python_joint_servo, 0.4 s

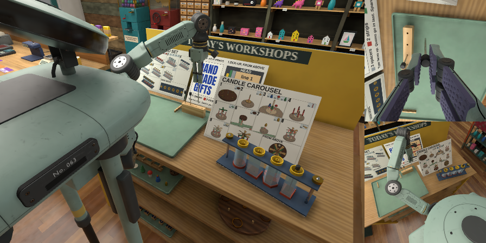R joints -37 116 71 76 69 113 42, 747 -51 254, 1 1 -100, -100 -2 -1, 11. Torso joints 621. Base. Camera -120 -442 652, 72 40 -56, 48 -88 -2
arm.servo_j([-0.649, 2.017, 1.231, 1.326, 1.200, 1.973, 0.726])
arm.gripper.move(0.011)
torso.move(0.621)
base.move(0.000, 0.000, 0.000)

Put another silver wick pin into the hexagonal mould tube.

arm.servo_j([-0.672, 2.056, 1.146, 1.563, 1.051, 1.951, 0.445])
arm.gripper.move(0.000)
